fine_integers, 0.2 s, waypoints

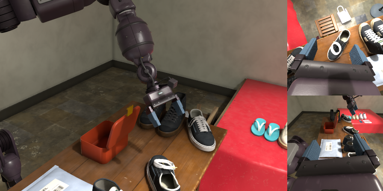R 558 -123 852, 5 99 -15, 98 -1 22, 94. L 806 415 758, 65 -19 -73, -46 -87 -18, 94. Camera 1131 -380 1262, -42 79 -44, 87 49 5
55837,-12309,85230,-12355,-14785,-13145,9400,80636,41539,75848,28098,-7924,11427,9400

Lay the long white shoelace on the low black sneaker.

55851,-12278,85247,-12359,-14792,-13143,9400,80735,41599,76389,28086,-7976,11646,9400
